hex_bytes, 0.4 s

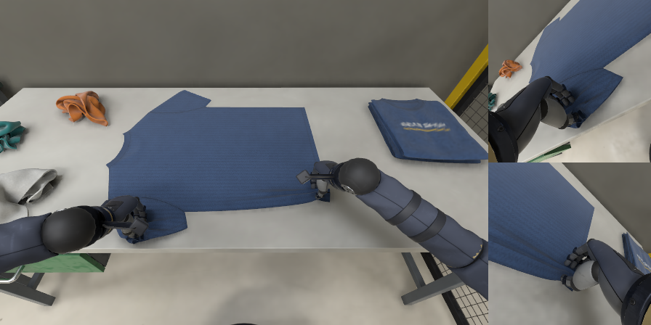R 211 550 389, 0 100 1, 0 -1 100, 20, tips 15 28 125, 21 62 126, 4 64 125, -12 64 122, -28 67 109. L -272 550 276, 0 100 0, 0 0 -100, 23, tips 15 -26 125, 21 -64 126, 4 -65 125, -12 -63 122, -28 -72 110. Base. Head 0 48. Camera 1366, 0 74 67, 100 0 0

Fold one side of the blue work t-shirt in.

800800800800800800FFF8028517F58017A57F28017B07FF8007A48017FE7A4800800800800800800800EFA8007BE7F480185C80280084E80180084F8017FE85B800800800800800800
